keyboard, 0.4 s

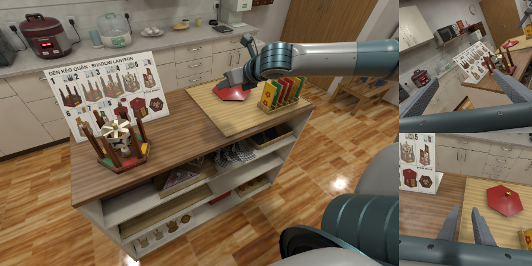R 92 355 613, -36 64 68, 89 1 46, 30. L -611 290 64, 24 7 97, 92 32 -25, 128. Base. Head -28 45. Camera 583, 0 70 71, 100 0 0

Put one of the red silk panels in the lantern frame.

R> d87 f6 w45
